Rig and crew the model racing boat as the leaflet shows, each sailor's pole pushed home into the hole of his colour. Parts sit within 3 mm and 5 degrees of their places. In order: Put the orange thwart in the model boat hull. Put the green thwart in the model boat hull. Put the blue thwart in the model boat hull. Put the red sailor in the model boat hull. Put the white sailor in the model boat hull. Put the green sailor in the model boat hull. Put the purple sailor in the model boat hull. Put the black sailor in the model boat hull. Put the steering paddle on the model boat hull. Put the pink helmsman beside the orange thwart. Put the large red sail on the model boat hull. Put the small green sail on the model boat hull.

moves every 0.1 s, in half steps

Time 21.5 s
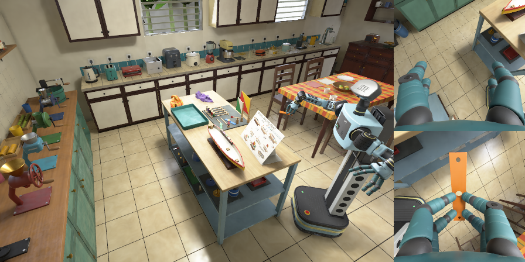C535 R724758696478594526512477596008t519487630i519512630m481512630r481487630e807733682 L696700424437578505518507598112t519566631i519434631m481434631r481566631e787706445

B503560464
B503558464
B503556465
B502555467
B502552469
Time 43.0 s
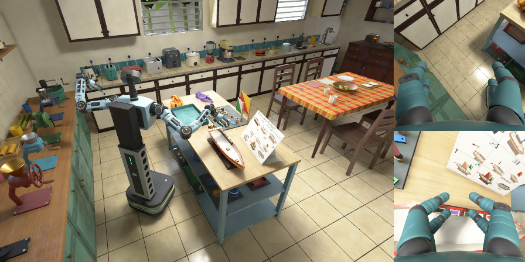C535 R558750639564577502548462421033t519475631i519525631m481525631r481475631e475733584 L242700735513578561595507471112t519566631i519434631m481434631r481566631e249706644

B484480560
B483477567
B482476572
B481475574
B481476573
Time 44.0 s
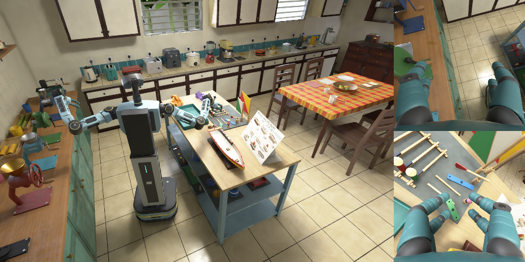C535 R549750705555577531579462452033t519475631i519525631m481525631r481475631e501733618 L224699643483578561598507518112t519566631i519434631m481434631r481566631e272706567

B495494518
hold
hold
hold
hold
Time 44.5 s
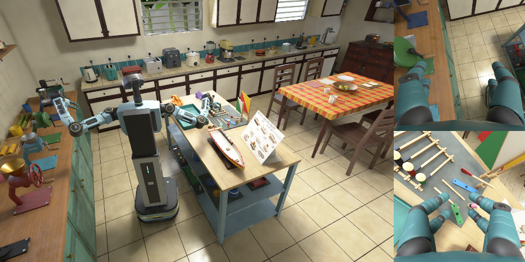C535 R547750709555577533581462455033t519475631i519525631m481525631r481475631e502733621 L224700638481578560597507521112t519566631i519434631m481434631r481566631e275706562

hold
R509520488493494502500
R517544477486488503500
R527572463478480507500
R533590453473476509500
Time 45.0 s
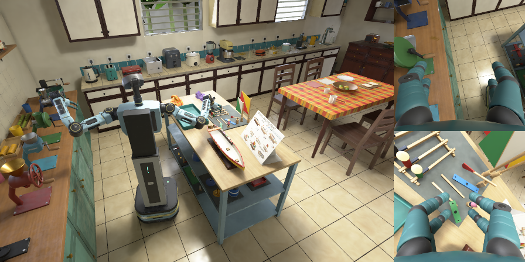C535 R550756706551580531584461462033t519475631i519525631m481525631r481475631e501733619 L224700638481578560597507521112t519566631i519434631m481434631r481566631e275706562

R534592451472474511500
R532584454473478509500
R524564464480482507500
R516544476486488503500
R508528484490492503500
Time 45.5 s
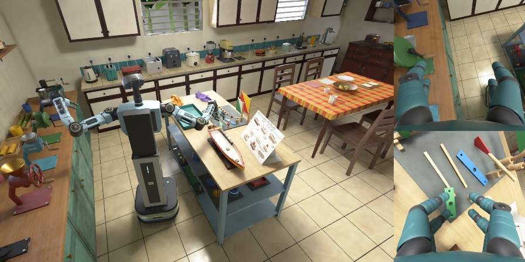C535 R555772698542588524591461482033t519475631i519525631m481525631r481475631e501733616 L225700638481578560597507521112t519566631i519434631m481434631r481566631e275706562

R505516491
hold
hold
hold
hold
R500508500496500505500
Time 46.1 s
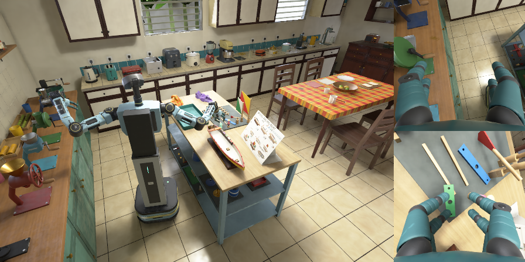C535 R556774697541588522591461485033t519475631i519525631m481525631r481475631e501733616 L225700638481578560597507521112t519566631i519434631m481434631r481566631e275706562

R500514500491500512500
R502520501489500517500
R501522503488500521500
R501524503485500522500
R501524503485498522500
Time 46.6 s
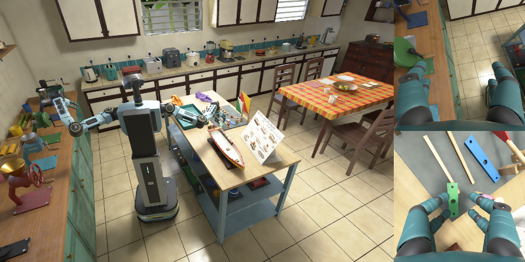C535 R556778697530594515595471487033t519475631i519525631m481525631r481475631e503730621 L225700638481578560597507521112t519566631i519434631m481434631r481566631e275706562

R501526503485498522500
R502528501488500521500
R500530500490500515500
R501534498494500511500
R500532500
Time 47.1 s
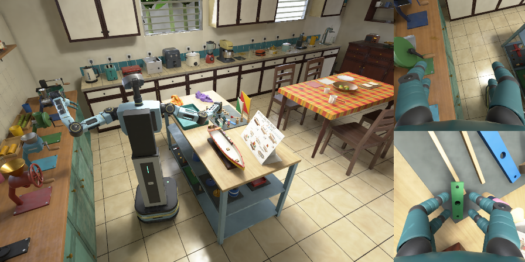C535 R556785697517598507598483490033t519475631i519525631m481525631r481475631e505726629 L225700638481578560597507521112t519566631i519434631m481434631r481566631e275706562

R500526500
R500518500
R498512499
hold
hold
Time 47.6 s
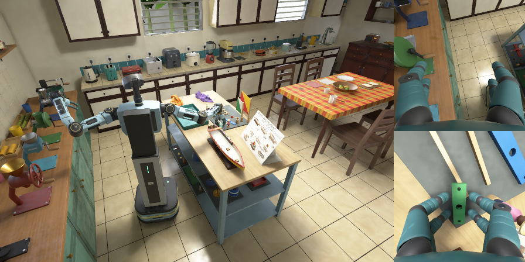C535 R556789697516598507598484490033t519475631i519525631m481525631r481475631e505727630 L225700638481578560597507521112t519566631i519434631m481434631r481566631e275706562

hold
Rt500505500i500495500m500494500r500505500
hold
Rt500505500i500495500m500494500
Rt500505500i500495500m500494500r500505500
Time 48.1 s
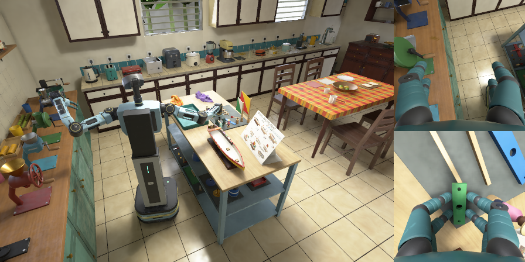C535 R556789697516598507598484490023t519480631i519520631m481519631r481480631e505727630 L225700638481578560597507521112t519566631i519434631m481434631r481566631e275706562

Rt500505500i500495500m500494500r500504500
Rt500505500i500495500m500494500r500504500
Rt500499500i500495500m500499500r500505500
Rt500502499i500496499m500495498r500503499
Rt500507498i500491497m500489496r500509497
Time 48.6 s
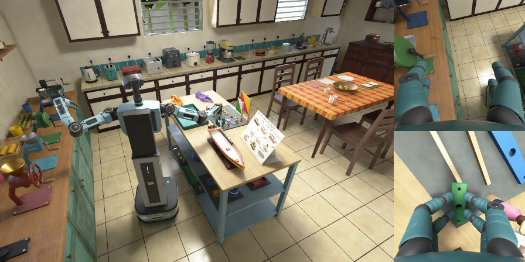C535 R556789697516598507598484490014t519484631i519515631m481514631r481485631e505727630 L224700638481578560597507521112t519566631i519434631m481434631r481566631e275706562

Ri500490496m500488495r500509496
Rt500507498i500491496m500490496r500509497
Rt500506498i500491496m500489496r500510496
Rt500507497i500489495m500488495r500511495
Rt500508497i500488495m500487494r500512495
Rt500509496i500487494m500486493r500514494
R500490500i500486494m500484493r500515494
R500470500t500510496i500484493m500483492r500516493
R503444497501502498500
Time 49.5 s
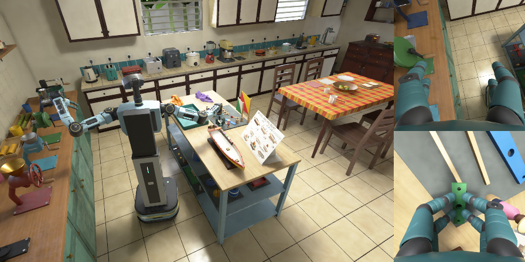C535 R556787697516598507598484490009t519487630i519512630m481511630r481487630e505727630 L225700638481578560597507521112t519566631i519434631m481434631r481566631e275706562

R507424492503506497500
R517406483507512494500
R528388472510520491500
R538378463511526487500e500502478
R542376458514530486500
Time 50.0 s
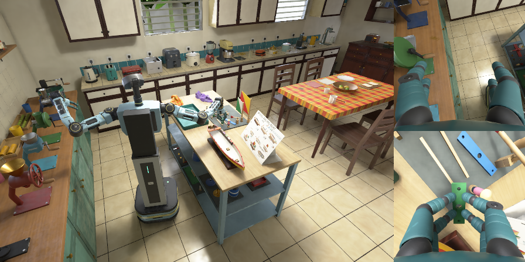C535 R560767693522597510596481480008t519487630i519512630m481511630r481487630e505725625 L225700638481578560597508521112t519566631i519434631m481434631r481566631e275706562

R540388462512528485500
R532408467509524488500
R521436478505518491500
hold
R506486496
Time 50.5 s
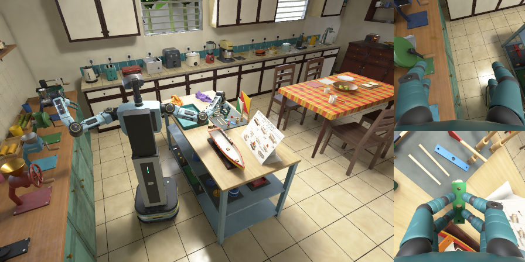C535 R566750687531594513590476464008t519487630i519512630m481511630r481487630e506725624 L225700638481578560597507521112t519566631i519434631m481434631r481566631e275706562

hold
hold
hold
hold
B500500493
B500500481
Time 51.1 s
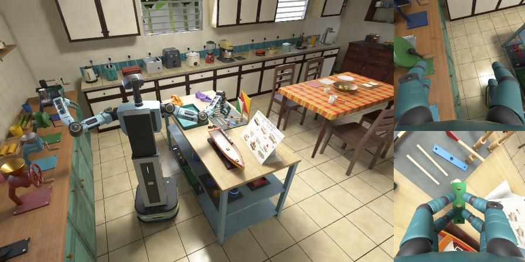C535 R567749686531594512589475463008t519487630i519512630m481511630r481487630e506724623 L225700639481578560598507521112t519566631i519434631m481434631r481566631e275706563

B500500467
B500500455
B500500444
B500500436
B500500430
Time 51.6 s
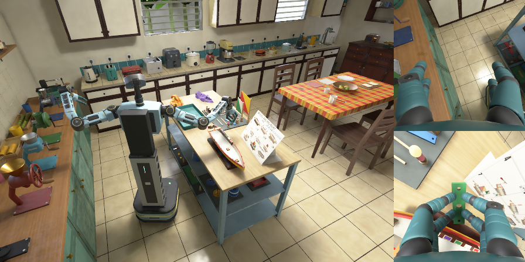C535 R579749651533594507581475447008t519487630i519512630m481511630r481487630e508724601 L234700667493578562600507503112t519566631i519434631m481434631r481566631e269706584

B499500427
B499500426
B500500428
B500500433
B500500441
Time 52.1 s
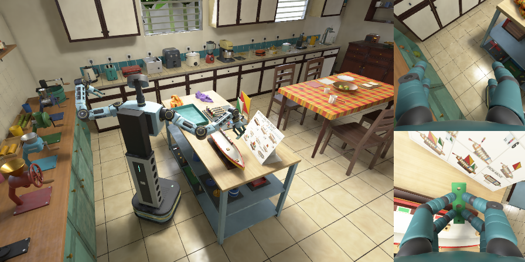C535 R586749596534594498564475427008t519487630i519512630m481511630r481487630e503724567 L257700705510578562597507476112t519566631i519434631m481434631r481566631e269706615

B500500451
B500500462
B500500475
B500500488
hold
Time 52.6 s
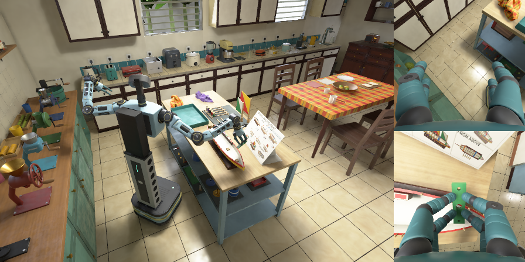C535 R583749571533594493554475420008t519487630i519512630m481511630r481487630e497724552 L271700720517578560593508464112t519566631i519434631m481434631r481566631e271706630

hold
R494504487502504507500
R490510470503510514500
R482518451507518522500
R477524438509522527500
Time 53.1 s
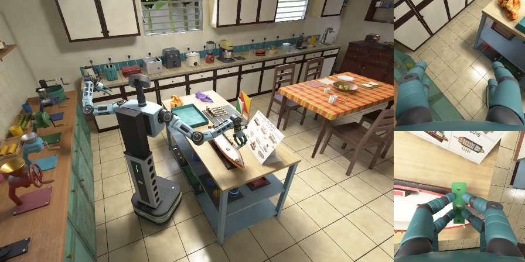C535 R582751567527596494552480417008t519487630i519512630m481511630r481487630e498724553 L271700720517578560593507464112t519566631i519434631m481434631r481566631e271706630

R473528430511526532500
R472530427511526534500
R476532433508524531500
R480532445505520526500
R486532465504512519500
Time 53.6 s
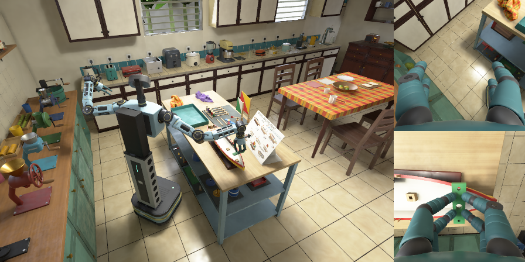C535 R576758553504600499539497408008t519487630i519512630m481511630r481487630e500720554 L271700720517578560593507464112t519566631i519434631m481434631r481566631e271706630

R491528479
R497522492
R499514497500502500500
hold
hold
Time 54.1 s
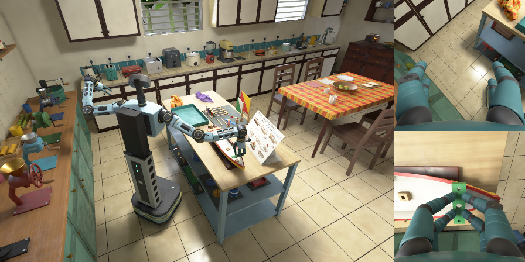C535 R575762551500600500536500407008t519487630i519512630m481511630r481487630e500720554 L271700720517578560593507464112t519566631i519434631m481434631r481566631e271706630

hold
R499500502
R498504499
R498508499497500501500
R498512499
R500514500
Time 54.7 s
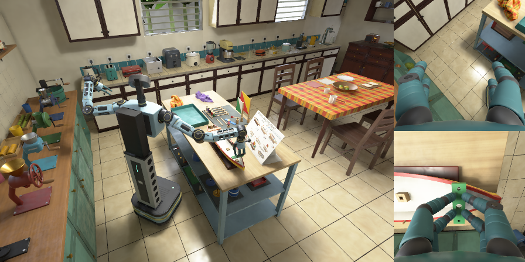C535 R575763550499600499536499407008t519487630i519512630m481511630r481487630e500721554 L271700720517578560593507464112t519566631i519434631m481434631r481566631e271706630

R499514502500502500500
R499512502
R499512502
R500512500
R498512499
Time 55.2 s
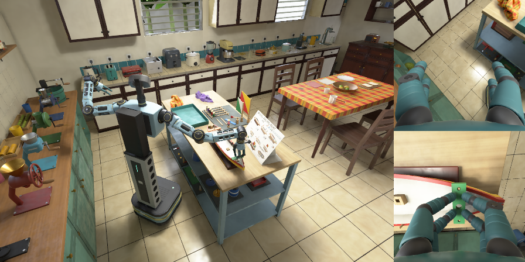C535 R575766551499600499535499406008t519487630i519512630m481511630r481487630e500721554 L271700720517578560593507464112t519566631i519434631m481434631r481566631e271706630

R498510499
hold
R500498500
R500498500
hold
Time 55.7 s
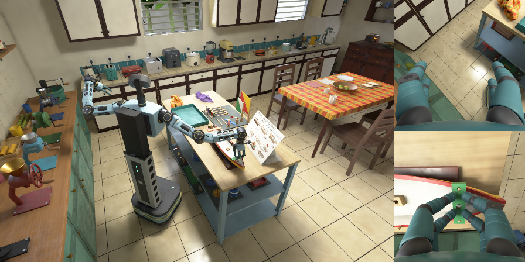C535 R575767550500600499535499406008t519487630i519512630m481511630r481487630e500722554 L271700720517578560593507464112t519566631i519434631m481434631r481566631e271706630

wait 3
R498500499
Rt500506497i500490495m500488495r500511495
Rt500497500i500502499m500501499r500499499
Rt500490501i500511501m500511501r500490501
Rt500488501i500514501m500514501r500488501
Rt500491501i500511501
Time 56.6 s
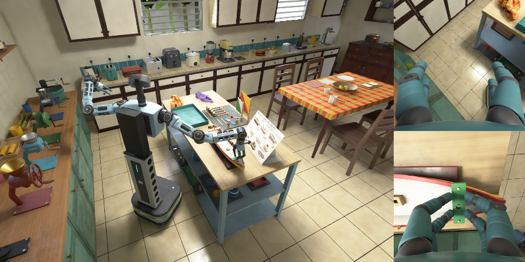C535 R575767550499600499535499406023t519479631i519519630m481518631r481480630e500722554 L271700720517578560593507464112t519566631i519434631m481434631r481566631e271706630

Rm500506500
Rm500502500r500498500
hold
hold
R500476500
R499454502500502500500
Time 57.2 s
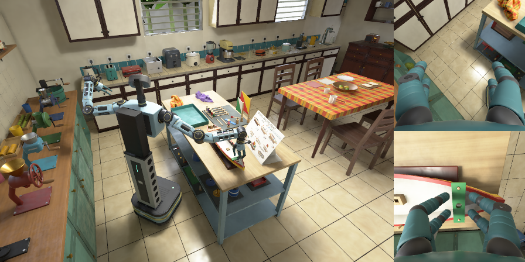C535 R575765550499600499535499406033t519475631i519524631m481524631r481475631e500721554 L271700720517578560593507464112t519566631i519434631m481434631r481566631e271706630

R503446510503512497500
R507456520507524494500
R513472528509534493500
R515486534512542492500
R514496535512544492500
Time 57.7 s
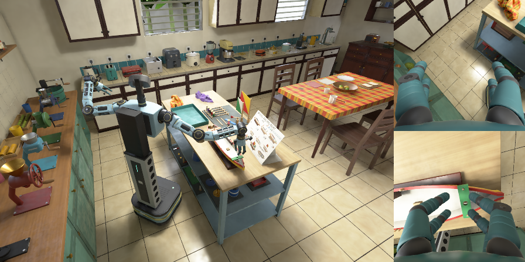C535 R577758555504600504515503401033t519475631i519524631m481524631r481475631e501720555 L271700720517578560593507464112t519566631i519434631m481434631r481566631e271706630

R514500537512546490500
R514500537512546490500
R514498537514546490500
R514498537514546490500
R516498538514546490500
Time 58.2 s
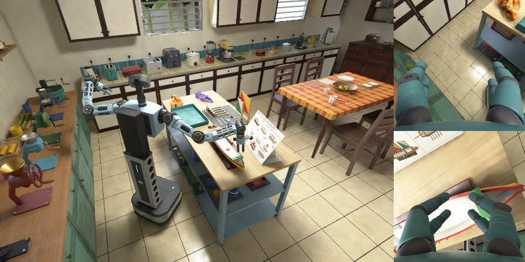C535 R581758563514599510483512402033t519475631i519524631m481524631r481475631e500724555 L271700720517578560593507464112t519566631i519434631m481434631r481566631e271706630

R516500536512546490500
R516500538512546490500
R514500537512546490500
R514500537514546490500
R514500535514546490500
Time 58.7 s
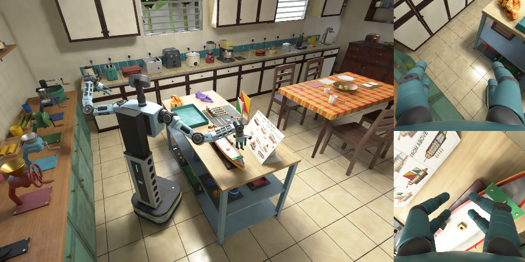C535 R584758571524596512452523415033t519475631i519524631m481524631r481475631e498728556 L271700720517578560593507464112t519566631i519434631m481434631r481566631e271706630

R516498538514546490500
R516500538512546490500e497524514
R516500538512546490500
R516500538512546490500
R514500537512546490500
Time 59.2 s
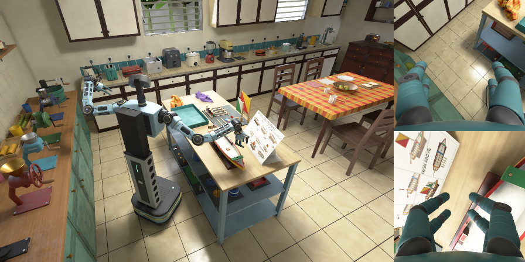C535 R588758578535593510429534438033t519475631i519524631m481524631r481475631e498732559 L271700720517578560593507464112t519566631i519434631m481434631r481566631e271706630

R514500537512544490500
R513498535512542490500
R512498530512536492500
R509500522508528495500
R505500515506516496500
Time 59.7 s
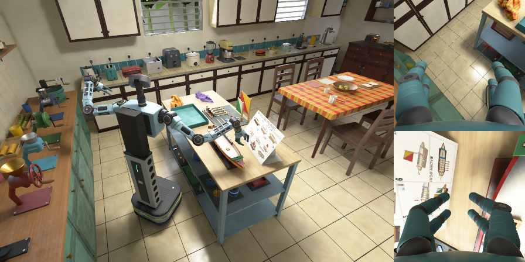C535 R591758585543590507418542461033t519475631i519524631m481524631r481475631e498734561 L271700720517578560593507464112t519566631i519434631m481434631r481566631e271706630

hold
hold
hold
hold
B501499503
B504497512
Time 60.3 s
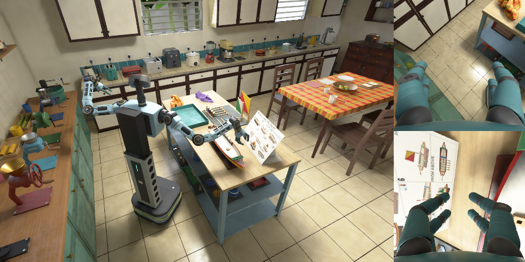C535 R591758587544590507418543463033t519475631i519524631m481524631r481475631e498735562 L271700719517578561593507464112t519566631i519434631m481434631r481566631e271706629

B509493526
B513490539
B517487550
B520485560
B523483567
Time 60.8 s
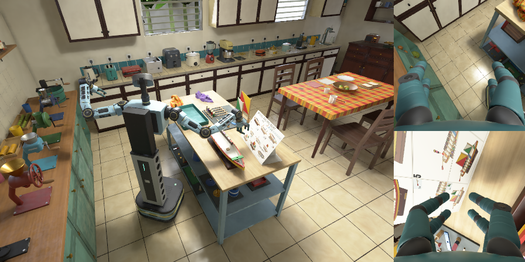C535 R600758630542590515426543448033t519475631i519524631m481524631r481475631e511735585 L261700702506578563598507482112t519566631i519434631m481434631r481566631e277706616

B525482572
B526481574
B525482573
B523483569
B521484563
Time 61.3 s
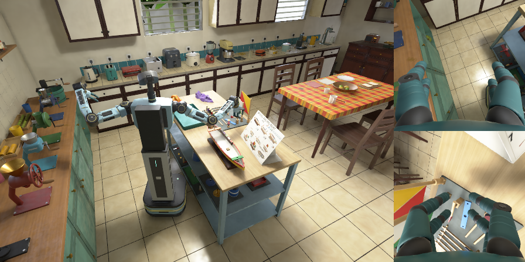C535 R599759696536590525442543430033t519475631i519524631m481524631r481475631e525735629 L253700675489578562599508509112t519566631i519434631m481434631r481566631e291706595

B519486554
B515489544
B511492532
B506495518
hold
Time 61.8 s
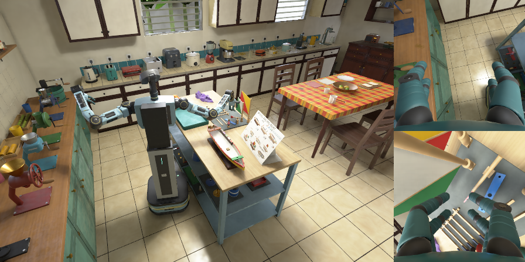C535 R592759726533590530452543424033t519475631i519524631m481524631r481475631e528735654 L251700662481578560597508521112t519566631i519434631m481434631r481566631e301706586

hold
hold
hold
hold
R485516501502506501500
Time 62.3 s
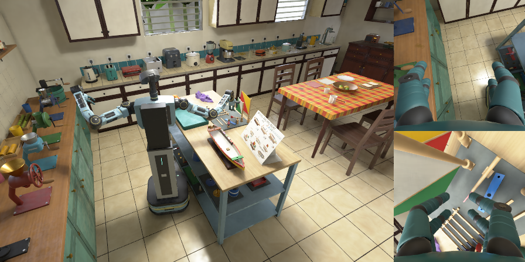C535 R592758725533590530452543424033t519475631i519524631m481524631r481475631e528735654 L251700661481578560597507521112t519566631i519434631m481434631r481566631e301706586

R468534501504514501500
R449556500506524502500
R437570502508530501500
R437568502508530501500e466548470
R445560503507526503500e477532470
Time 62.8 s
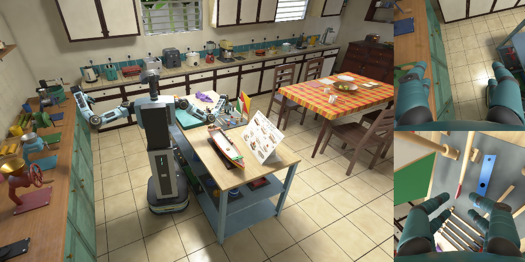C535 R581770726538588528439546436033t519475631i519524631m481524631r481475631e522744650 L251700661481578560597507521112t519566631i519434631m481434631r481566631e301706586

R460544500506520502500e486518475
R472532500505514504500
R483520500
R489512500502504501500
hold
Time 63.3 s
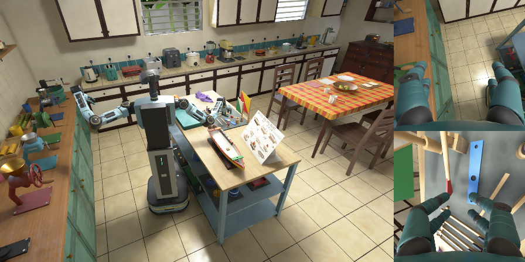C535 R576776726539588527433547442033t519475631i519524631m481524631r481475631e520747646 L251700661481578560597507521112t519566631i519434631m481434631r481566631e301706586

hold
hold
hold
R502504501495500507500
R502508501491500514500
R502512501487500518500
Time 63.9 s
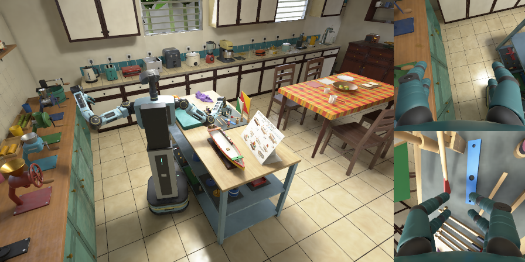C535 R576777726535591524431542441033t519475631i519524631m481524631r481475631e520746647 L251700661481578560597507521112t519566631i519434631m481434631r481566631e301706586

R503514499486500520500
R504514500485500522500
R504516501485500522500
R502514501485500522500
R502516501483500521500
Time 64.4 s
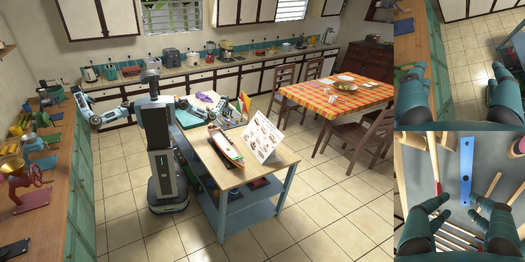C535 R576781726520597514426524437033t519475631i519524631m481524631r481475631e524741654 L251700661481578560597507521112t519566631i519434631m481434631r481566631e301706586

R503516499483500521500
R503514499483500521500
R502514501485500522500
R502516501485500522500
R503522499489500517500
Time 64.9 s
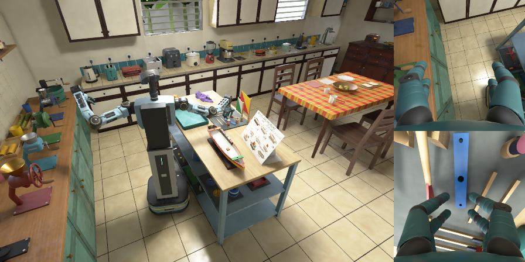C535 R576785726503600502424504436033t519475631i519524631m481524631r481475631e527734664 L251700661481578560597507521112t519566631i519434631m481434631r481566631e301706586

R503530499491500512500
R501532498
R500528500
R501520498
R500512500
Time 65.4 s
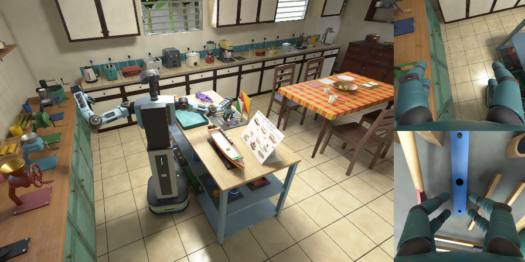C535 R577790725500600499424499435033t519475631i519524631m481524631r481475631e526733669 L251700661481578560597507521112t519566631i519434631m481434631r481566631e301706586

hold
hold
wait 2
Rt500505500i500496500m500495500r500504500
hold
Rt500505500r500504500
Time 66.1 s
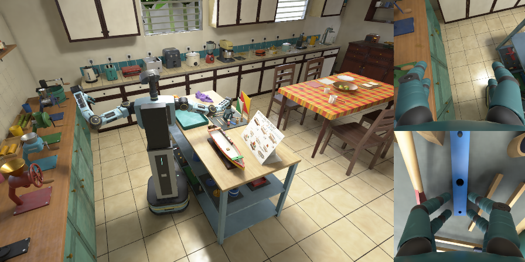C535 R577791726500600500424500436027t519479631i519522631m481521631r481478631e526733669 L251700661481578560597507521112t519566631i519434631m481434631r481566631e301706586

Rt500505500i500496500m500495500r500504500
Rt500505500i500496500m500495500r500504500
Rt500505500r500504500
Rt500505500i500496500m500495500r500504500
Rt500501500i500496500m500501500r500504500
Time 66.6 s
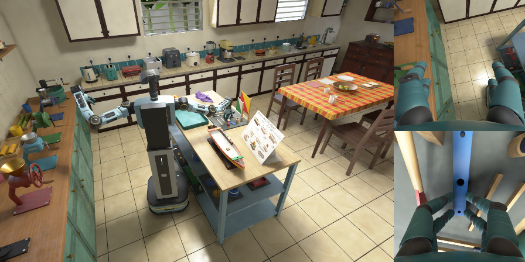C535 R577791726500600500424500435016t519485631i519517631m481516631r481483631e526733669 L251700661481578560597507521112t519566631i519434631m481434631r481566631e301706586

Rt500499500m500501500r500504501
R501502498i500496501r500504501
Ri500496501r500505500
Ri500496500r500506500
Ri500494500r500507499
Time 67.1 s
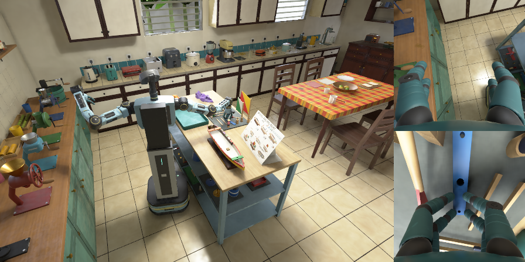C535 R577790726500600500424500436013t519484631i519513632m481517631r481487632e526733669 L251700661481578560597507521112t519566631i519434631m481434631r481566631e301706586

Rt500502499i500497499m500498499r500503499
Rt500507498i500490496m500491497r500510496
Rt500511496i500483492m500484494r500516492
Rt500512495i500480490m500482492r500520490
Rm500487494
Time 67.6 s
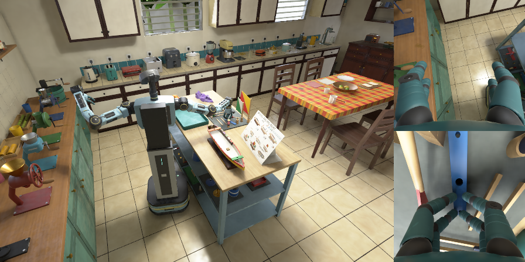C535 R577790726500600500423500436005t519491629i519512631m481504626r481490631e526733669 L251700661481578560597507521112t519566631i519434631m481434631r481566631e301706586

Rt500507497m500494497
R500504500t500501500
hold
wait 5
R500482500
R501460498
